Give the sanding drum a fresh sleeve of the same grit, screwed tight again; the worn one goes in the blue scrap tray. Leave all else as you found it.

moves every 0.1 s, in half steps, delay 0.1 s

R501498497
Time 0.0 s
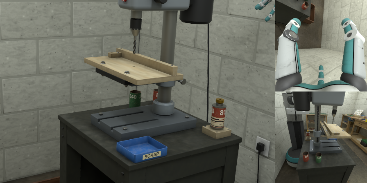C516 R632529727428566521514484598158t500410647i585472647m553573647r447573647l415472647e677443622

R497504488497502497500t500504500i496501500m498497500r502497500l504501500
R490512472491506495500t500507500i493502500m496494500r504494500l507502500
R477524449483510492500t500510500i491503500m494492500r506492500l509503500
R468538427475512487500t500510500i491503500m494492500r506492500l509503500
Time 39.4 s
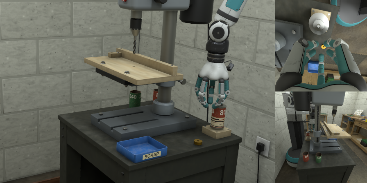C516 R573608610498600501476500403034t500475647i524492647m514521647r486521646l477493646e622455598

R531474535499538498500
R533482536499538498500
R532496534499536498500
R528508529499532498500
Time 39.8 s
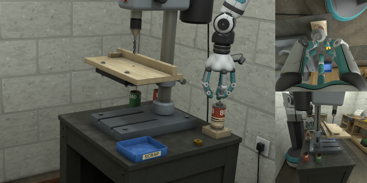C516 R580604618499600500450500413034t500476647i523493647m514521647r486521646l477493646e627452602

R521526519499520498500
R511538510500510500500t500501500i499500500m500499500
R505540502t500505500i496501500m498496500r502497500l504501500
R503530501t500505500i495502500m497496500r502496500
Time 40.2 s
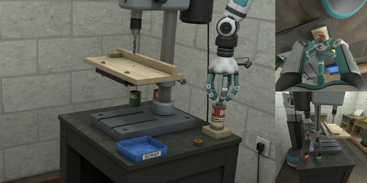C516 R583610621500600500439500421033t500476647i523493647m514520647r486520646l477493646e623456605

R502516499t500505500i495502500m497496500r502496500l505501500
R502506499t500505500i495502500m497496500r503496500l505501500
Rt500503500m497496500r503496500l505501500
R502504499t500501499i498500499m499498499r501499499l502500499
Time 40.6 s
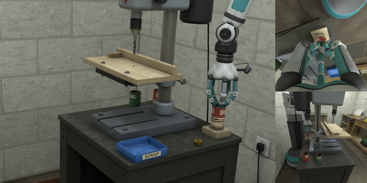C516 R583613621500600500439500421022t500482647i518495647m511516647r488516647l481494647e622457606

Rt500504497i494502496m496495496r503495496l506502496
Rt500508496i489503494m494492494r506492495l511504494
Rt500509496i488504494m493491494r506491495l512504494
Ri489503494r506492495
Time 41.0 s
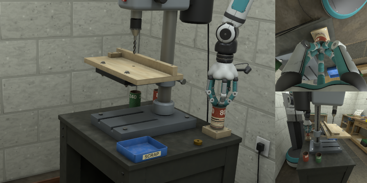C516 R583613621500600500439500421020t500483646i517495646m511515646r489515646l482494646e622457606

hold
R502496499
R502484499
R502474499
R503470501
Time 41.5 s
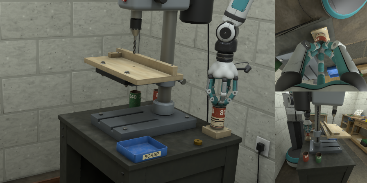C516 R583610621500600500439500421020t500483646i517495646m511515646r489515646l482494646e624456605

R502470499
R498468496500502500500
R489472485498510501500
R476480471497518499500
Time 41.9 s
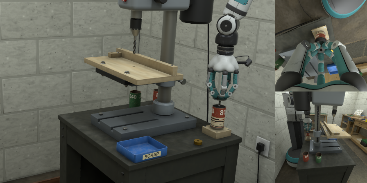C516 R582605620500600500437500423020t500483646i517495646m511515646r489515646l482494646e627452603

R465500461497528499500
R460520454496534500500
R461536456496536500500t500508496i489501495
R463544460498536501500
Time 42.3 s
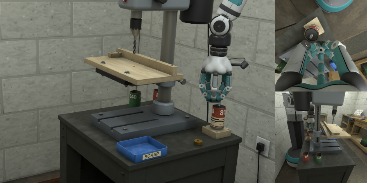C516 R573608611501600497421499439020t500483646i517495646m511515646r489515646l482494646e621456599

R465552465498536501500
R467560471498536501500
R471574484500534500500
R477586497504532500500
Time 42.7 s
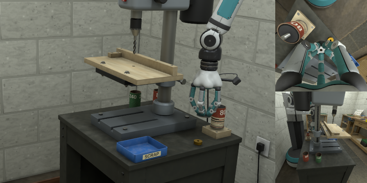C516 R565622605500600497407499462020t500483646i517495646m511514646r489515646l482494646e609467598

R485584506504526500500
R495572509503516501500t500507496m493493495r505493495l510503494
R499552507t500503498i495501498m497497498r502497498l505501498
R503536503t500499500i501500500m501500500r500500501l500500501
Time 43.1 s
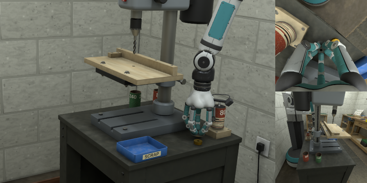C516 R563638606500600499403500475020t500483646i517495646m511515646r489515646l482494646e601480599

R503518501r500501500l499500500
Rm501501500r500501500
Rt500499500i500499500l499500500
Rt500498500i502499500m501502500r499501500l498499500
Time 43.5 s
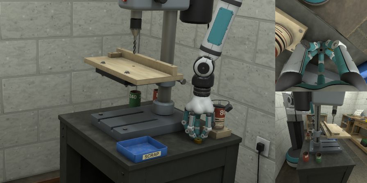C516 R563640606500600499403500475023t500481646i518494647m512516646r488517646l481494646e600482599

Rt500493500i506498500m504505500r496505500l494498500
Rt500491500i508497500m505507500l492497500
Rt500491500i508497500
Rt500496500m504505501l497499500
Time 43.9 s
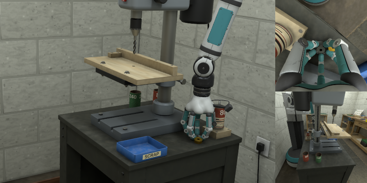C516 R563640606500600499403500474037t500473646i525492646m515521646r485521646l474492646e600482599

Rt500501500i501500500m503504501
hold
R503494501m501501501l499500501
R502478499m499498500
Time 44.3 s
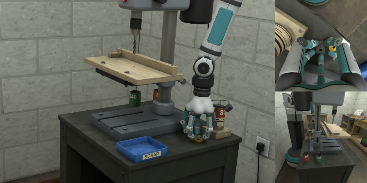C516 R563640606500600499403500474040t500473646i526491646m518525647r484521646l474491646e600482599

R504460498t500497500i503499500m501501500r498503500l497499500
R509440491494498501500t500493500i506498500m503504500r496506500l494498500
R518428486487496499500t500490500i509497500m505507500r494508500l491497500
R527424486481490502500t500489500i511497500m506508500r493509500l489497500
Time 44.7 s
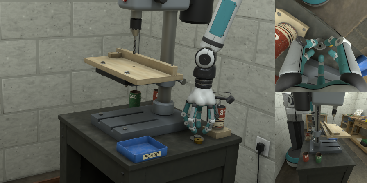C516 R565629604500600495404499473050t500467646i530490646m520527647r481526646l468490647e605473599

R531430491478486505500t500489500i511496500m506509500r493509500l489496500
R535438500477480508500m504506500l493498500
R538442512479476512500
R538448521482476514500
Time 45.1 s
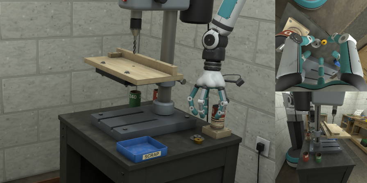C516 R572615603496598479409488461070t500457646i541486646m525535647r475535646l458487647e616462603

R536454528486476517500
R535458530487474521500
R537462534489474525500
R535468539492474527500
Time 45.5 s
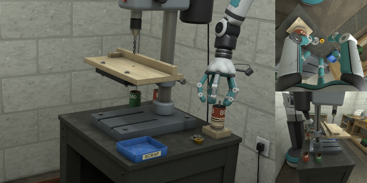C516 R579606609486594469420471448071t500456646i541486646m526536647r474535646l458487647e626455610

R531476545497476528500
R524490549501478528500
R518506545503480527500
R510532533502486519500
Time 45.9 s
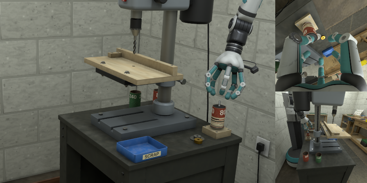C516 R583604619473589465437456436071t500456646i541486646m526536647r474535646l458487647e632454617

R506550519503492512500t500502500i499501500m499498500r501499500l502501500
R503562507502496505500t500505500i496502500m497495500r503496500l506502500
R503562503t500508500i492503500m495492500r505493500l509503500
R502554499t500510500i490503500m493491500r506492500l511503500
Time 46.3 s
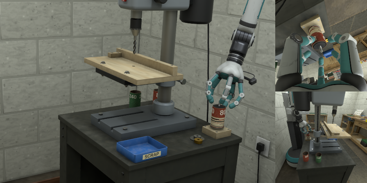C516 R583616622469588464442453434062t500461646i538488646m523532647r477532646l463488647e626463625

R502540499t500511500i489503500m493491500r507491500l511503500
R504520498t500511500i489504500m493491500r507491500l511503500
R503506501t500498500i494502500m500500499r500501500l506502499
Rt500499500i500501500m498497498r501498499l503500499
